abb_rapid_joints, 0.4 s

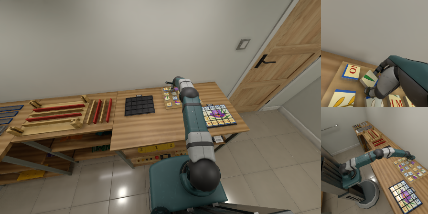R joints 7 75 46 20 21, 844 -72 36, 9 20 -98, 92 -40 0, 25, tips 15 18 124, 15 74 125, 6 43 64. Torso joints 650. Base. Head -8 51. Camera 16 162 796, 62 -9 -78, -14 -99 0
MoveAbsJ [7.1,74.7,46.4,20.1,20.6], vmax, fine, tool0;
g_MoveTo 25.1;
Set_thumb [15.1,18.3,124.0];
Set_index [15.2,73.5,125.1];
Set_middle [6.3,43.3,64.1];
Set_torso [649.7];
Set_base [0.0,0.0,0.0];
Set_head [-8.1,51.0];

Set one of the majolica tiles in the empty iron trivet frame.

MoveAbsJ [4.0,61.2,63.1,17.2,16.5], vmax, fine, tool0;
g_MoveTo 10.3;
Set_thumb [16.2,28.7,122.4];
Set_index [16.2,63.3,123.4];
Set_middle [6.3,44.3,63.3];
